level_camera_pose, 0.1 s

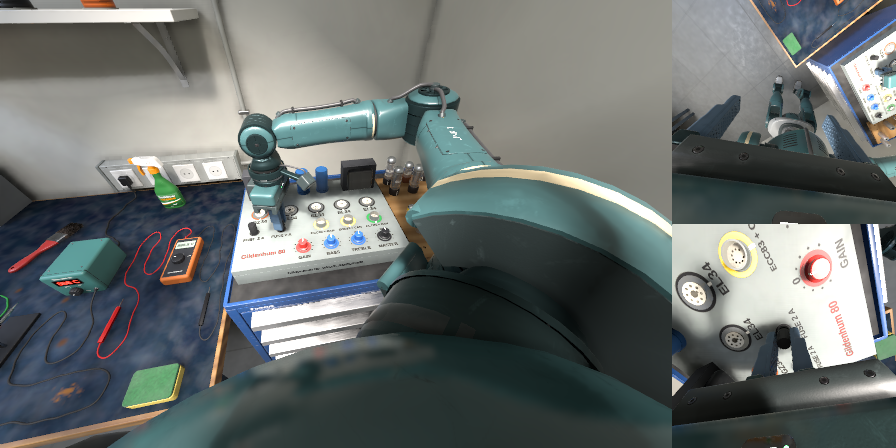R -136 374 390, 0 100 0, -9 0 -100, 17. L -344 -32 25, 0 100 0, 65 0 76, 110. Base. Head -49 44. Camera 459, 0 70 71, 100 0 0
R466594347500600500491500400017 L414492256500600500565500576110 B500500500 E500500

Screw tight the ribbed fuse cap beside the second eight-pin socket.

R466593347500600500487500401013 E501500
